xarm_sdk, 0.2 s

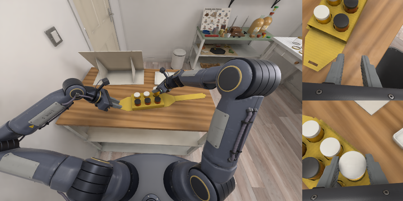R 565 -32 92, 38 54 -75, 81 -58 0, 42. L 398 182 145, 27 -51 -82, -88 -47 0, 28. Base. Head 0 52. Camera 48 1 629, 61 0 -79, 0 -100 0
right.set_servo_cartesian([565.1, -32.1, 91.9, -179.8, -41.5, 54.4])
right.set_gripper_position(327)
left.set_servo_cartesian([397.8, 182.0, 144.8, 179.9, -35.0, -61.9])
left.set_gripper_position(213)
base.move(0.0, 0.0, 0.0)
head.move(0.0, 52.0)

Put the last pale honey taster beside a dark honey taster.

right.set_servo_cartesian([564.8, -32.3, 77.8, -179.8, -41.5, 54.3])
right.set_gripper_position(253)
left.set_servo_cartesian([397.4, 182.0, 144.9, 179.9, -35.1, -62.0])
base.move(0.0, 0.2, 0.0)
